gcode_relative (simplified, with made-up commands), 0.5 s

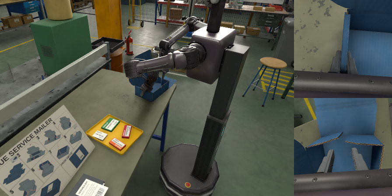R 445 -105 946, 12 1 -99, -99 -2 -12, 39. L 452 124 893, 41 3 -91, 2 -100 -2, 9. Base. Camera -308 1118 1742, 48 -66 -58, -80 -60 3

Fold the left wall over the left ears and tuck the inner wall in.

T1 G91 G1 X-0.3 Y0.1 Z0.2
T2 G91 G1 X-0.6 Y1.0 Z-3.7 A0.3 B-0.5 C0.1 S23.7
